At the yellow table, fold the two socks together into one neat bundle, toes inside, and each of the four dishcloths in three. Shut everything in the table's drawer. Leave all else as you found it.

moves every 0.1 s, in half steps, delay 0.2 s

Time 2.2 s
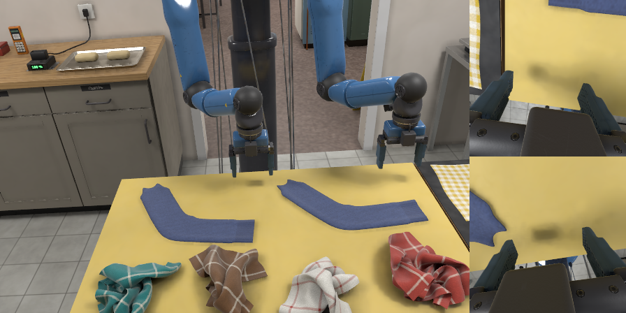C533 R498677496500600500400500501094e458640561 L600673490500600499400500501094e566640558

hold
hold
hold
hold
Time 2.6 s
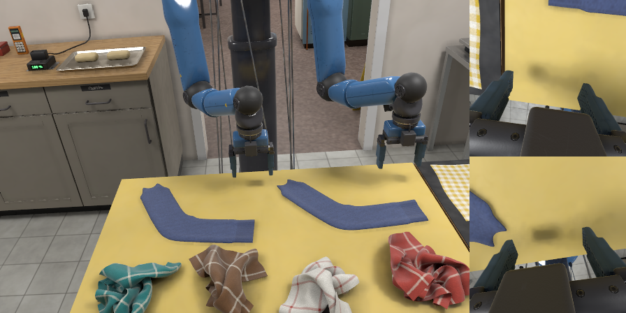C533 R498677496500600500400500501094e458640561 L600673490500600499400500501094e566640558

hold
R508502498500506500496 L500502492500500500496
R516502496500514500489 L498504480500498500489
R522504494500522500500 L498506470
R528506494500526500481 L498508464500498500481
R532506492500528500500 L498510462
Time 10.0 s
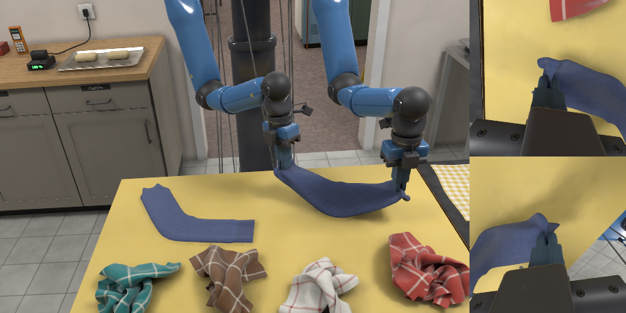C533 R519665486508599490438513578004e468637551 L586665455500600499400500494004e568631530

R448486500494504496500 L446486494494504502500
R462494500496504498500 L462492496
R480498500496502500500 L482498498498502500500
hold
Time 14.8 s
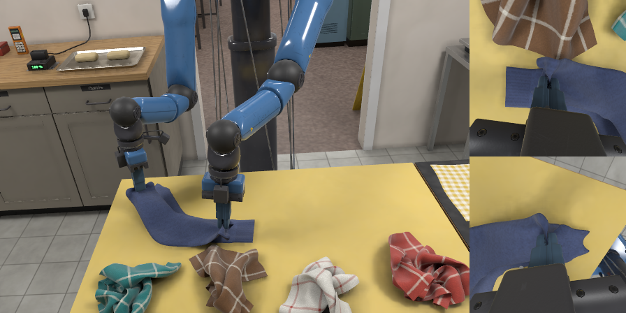C533 R419674482498600495455504589004e445640557 L478674439492599487401494515004e524612515

R512518518 L512516518506500498500
R514518518502500500500 L514518518506500498500
R514516518504500500500 L514518518506500496500
R512514518 L512514518506500496500
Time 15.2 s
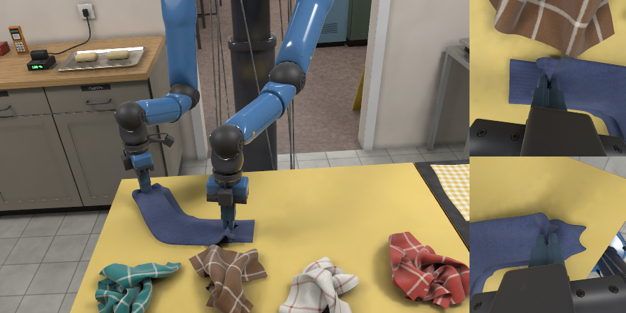C533 R421679486500600498455502589004e446641561 L481678443494599491401495514004e525615517

R512514518 L512514518506500496500
R510510514502500498500 L510512514506502496500
R506506510 L506508510
R504504506 L502502504502500498500
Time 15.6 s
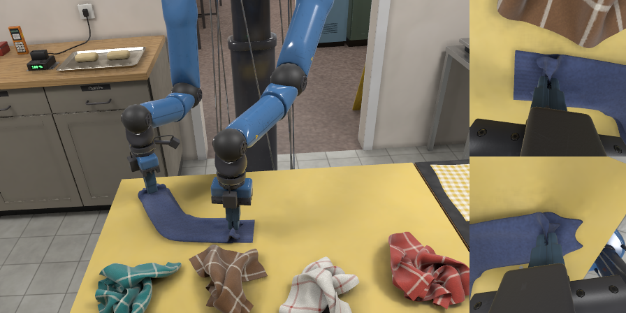C533 R424682490500600499455500589004e448641565 L484682447497600495401498514004e526616518

hold
R500498500
hold
hold
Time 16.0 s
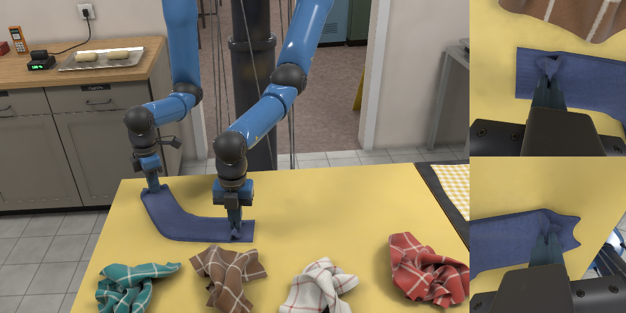C533 R425683491500600500454500589004e448641566 L484683448499600497401499514004e526616518

hold
R500504502 L500504500504500500500
R502508504500500500510 L502508500506500498510
R502508504500500500505 L502506500504500498505
R500502506500500502512 L500502500502500498512
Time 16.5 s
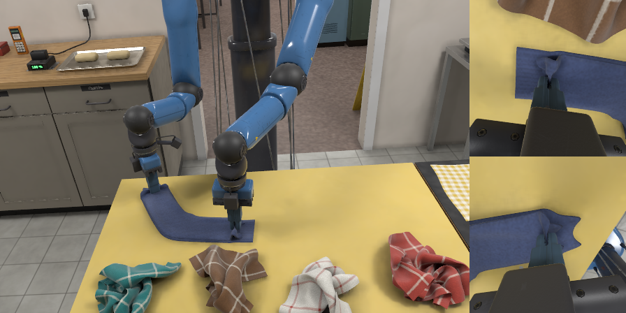C533 R425683491500600500454500589004e448641566 L484684448499600498401499514004e526615517

R500500508 L502500500
R500500508500500500514 L504498500498500500509
R500500506 L506498500
R500498506500500500524 L506500500500500500519
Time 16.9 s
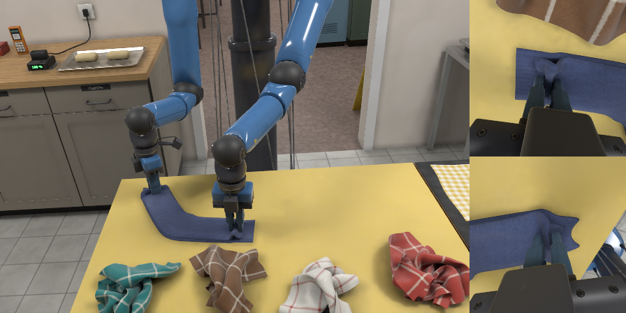C533 R426684492500600500454500589008e449641568 L485684448500600500401500514014e525613516

R498498506 L506500500
R496500506500500500508 L508500500500500500508
R496500508 L510500498
R496500508500500500508 L510498498500500500508
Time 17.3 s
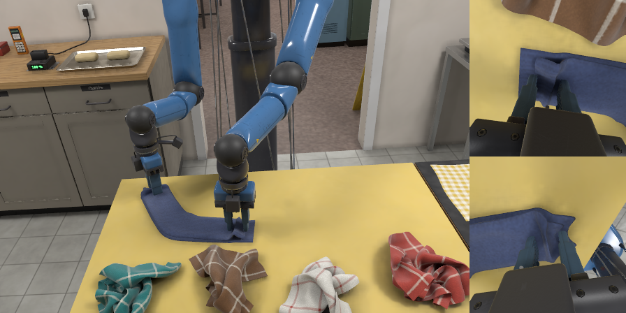C533 R425684494500600500454500589038e449641569 L486684448500600500401500514037e526615516

R494500506 L510498498
R494498506500500500503 L512500500500500500503
R494498506 L510500500
R496500504 L506500500
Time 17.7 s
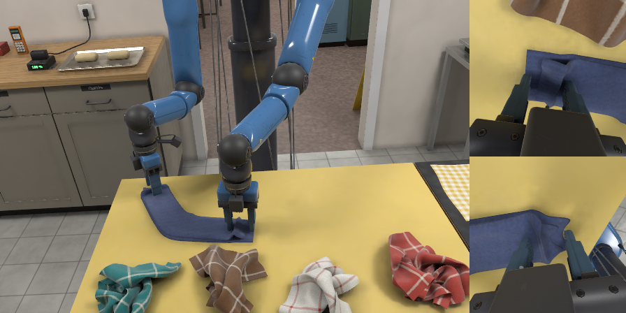C533 R424684495500600500454500589050e449641570 L488684447500600500401500514050e527616517

R498500502 L504500500
hold
hold
hold
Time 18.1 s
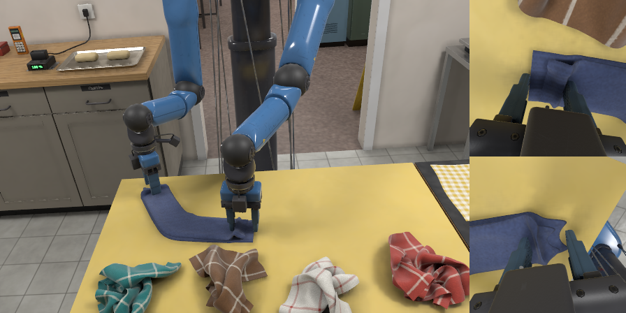C533 R423684496500600500454500589050e450641570 L490684447500600500401500514050e528616517

hold
R502498496498500498500 L500494500
R504498492494500498500 L500490500
R506498490492500496500 L500484500
R506498490492500496500 L500480500
R504498490 L500478502
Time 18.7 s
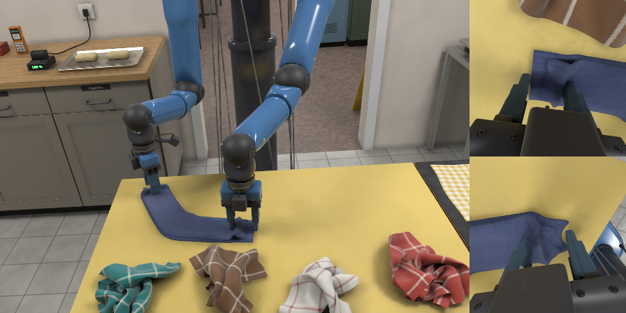C533 R424684495501600498454502589050e450641570 L490683447500600500401500514050e528616517

R502500494498500498500 L502476504
R502502498 L510472506
R500504502 L516470510
R500506502 L524468516
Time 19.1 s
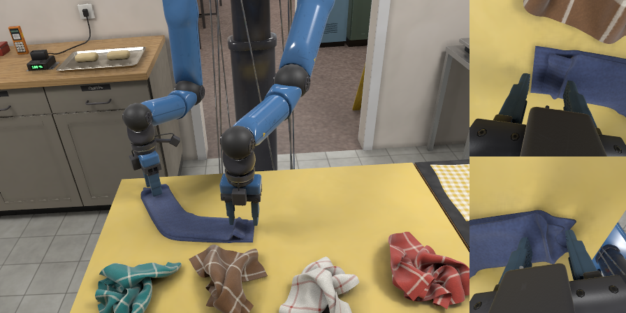C533 R425684493503600494455507589050e450641570 L490678448500600500401500514050e529618518

R500506500 L528470520
R500506500 L526474516
R500504500 L518482512
L508492506
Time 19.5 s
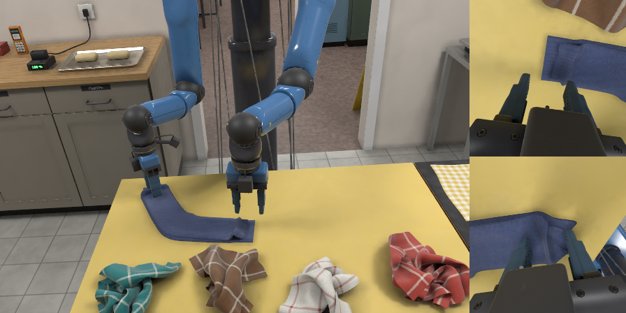C533 R425685493503600494455507589050e450641571 L495672451500600499401500514050e532621521

L502498502
hold
hold
hold
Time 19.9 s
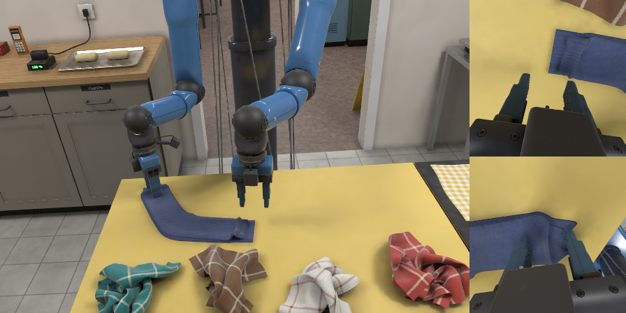C533 R425686493503600494454507589050e450641571 L497669452500600500401500514050e533623523

hold
R502502498498500500497 L522498508500498500500
R502502496498500500490 L550496520498496500500
R504502496500500498490 L574496530496496500500
R506502494498500498490 L586496536496496500500
R506502492498500500490 L588498536498494500500
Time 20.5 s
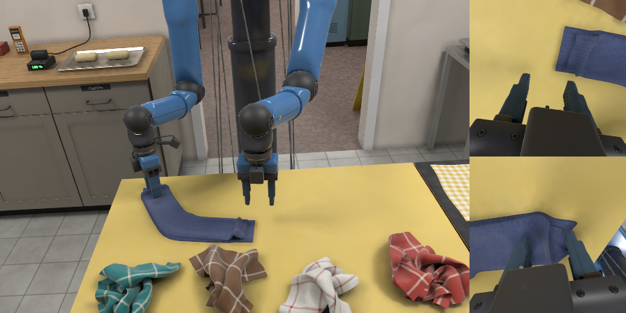C533 R425686493503600493454507589050e450641571 L503669454500600499401500513050e536626526

R504502492 L586498536498494500500
R502502492498500498500 L580496534496494500500
R504502494498500498490 L574496530496494500500
R504502496 L570498528498496498500
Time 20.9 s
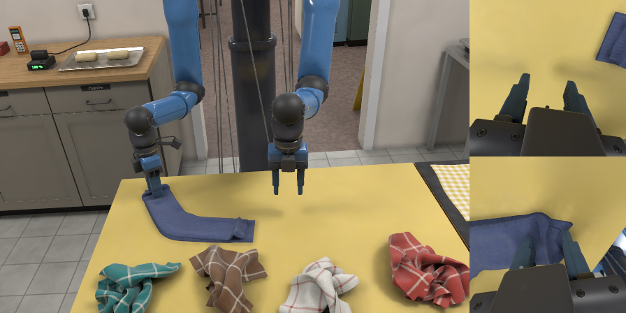C533 R426686491503600492454508589035e450641570 L524668463499600496400500508050e548635539

R502502494498500498495 L566498526498496498500
R502502494 L558498524498496500500
R502502496500500500495 L552498522498496500500
R502502496500500500500 L546498520
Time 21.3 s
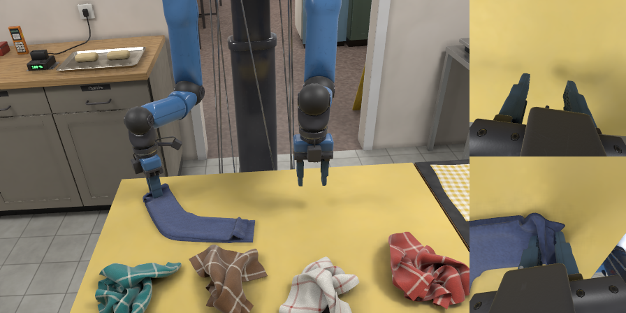C533 R426686490505600491455510589023e449641570 L539667469499600493400500505050e554638547

R502500496500500500495 L540498516500496498500
R502500496 L534498514
R502502496498500500496 L528498512498498500500
L520498508
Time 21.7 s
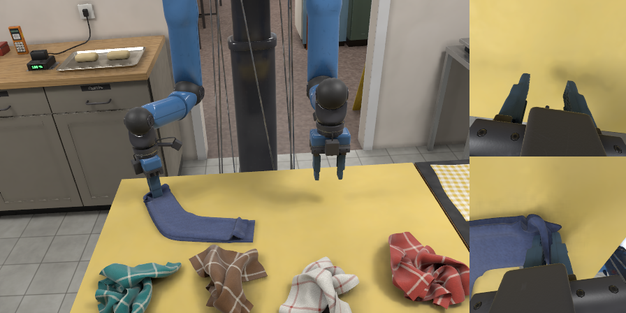C533 R427686489504600491455510589014e449641569 L549667473500600492400500502050e557639551

L516500506
hold
hold
R500502500500500500497
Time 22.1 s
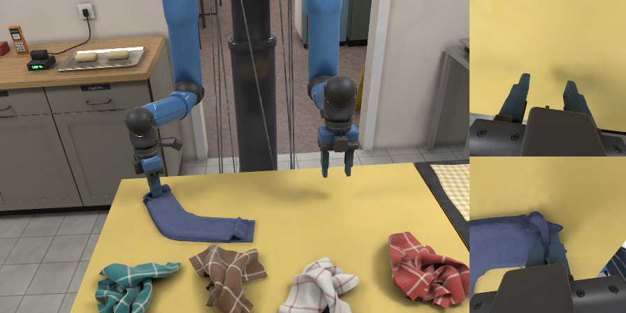C533 R427686489504599490455511589010e449641569 L553667475500600491400500502050e557640553

L500498500
hold
hold
L500500500
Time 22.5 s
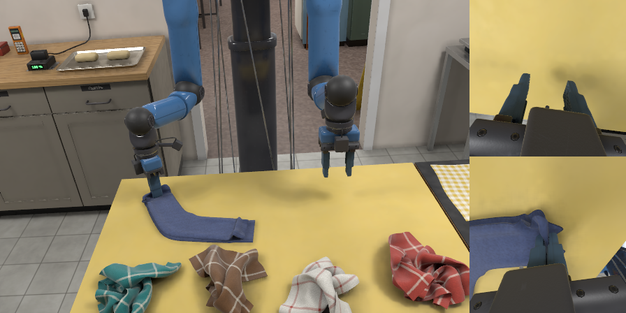C533 R427686489504599490455511589006e449641569 L553667475500600491400500502050e557640553

R500502500502500500490
hold
hold
hold
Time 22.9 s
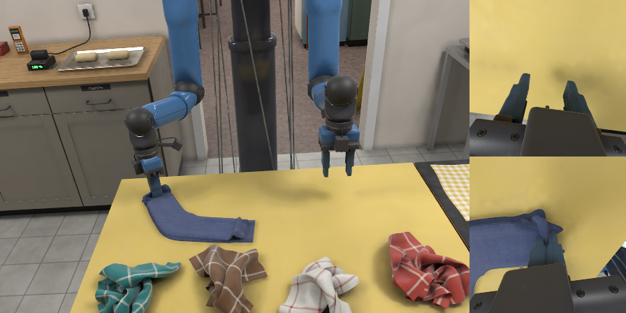C533 R427686489504599491455510589005e449641569 L554667475500600491400500502050e557640553

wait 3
L500498500
Re500492502 L500492500e500492500
Re502482504 L500482498e500482500
R500504500e502474504 L500474498e500472500
Re502468506 L500470500e500468500
Re502464506 L500466500e500464502
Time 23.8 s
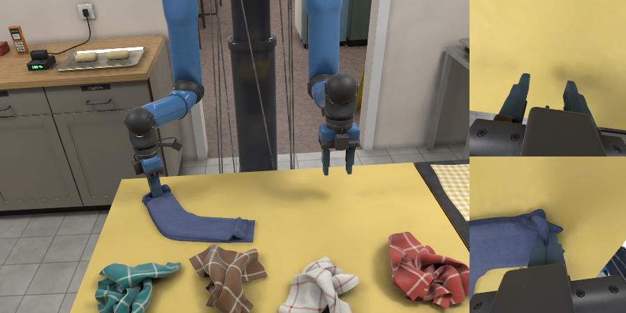C533 R427686489504599491455510589005e449640569 L554664475500600491400500502050e557638553

Re502464504 L500466500e500464502
Re502466504 L500466500e500466500
R500502500e500470502 L500470500e500470500
Re500476502 L500476500e500476500
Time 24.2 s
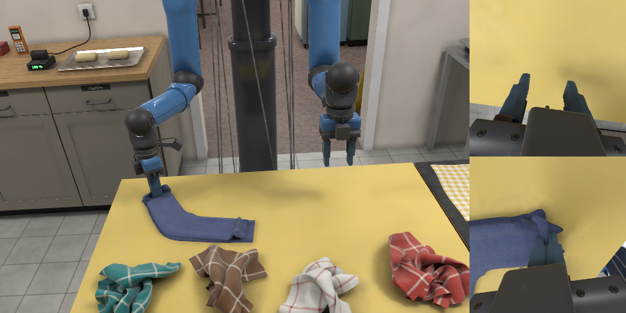C533 R427686489504599491455510589005e450632570 L554657475500600491400500502050e558630553

L500484500e500484500
hold
hold
hold
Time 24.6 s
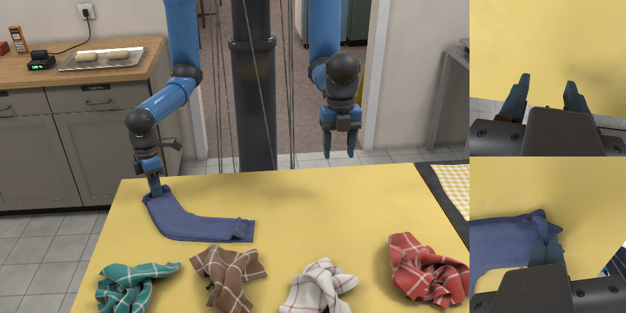C533 R427686489504599491455510589005e450627570 L554652475500600491400500502050e558625554

hold
R500492498502500500500
R500482496504500502500
R502474494506500504500
R504468490510500504500
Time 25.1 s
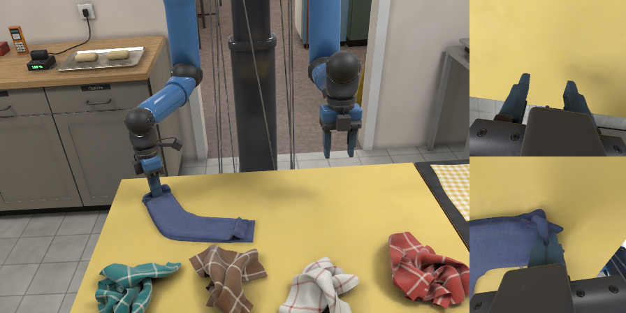C533 R427685489504600492455509589005e449626569 L554652475500600491400500502050e558625553

R504468486512500506500
R506472484514500506500
R510474480516500508500
R512474478518500508500
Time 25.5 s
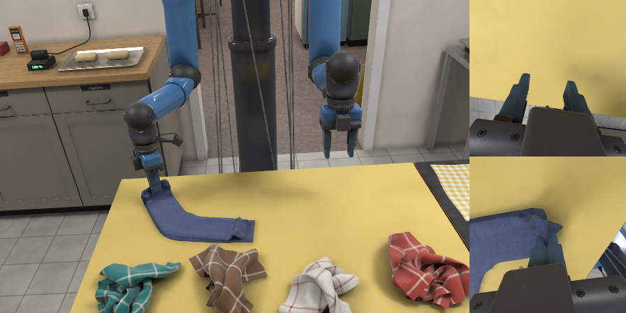C533 R428679487501600498455502589005e448626565 L554652475500600491400500502050e558625553

R514480476518500508500
R514488472520498510500
R514496470520500510500
R516500470520500510500
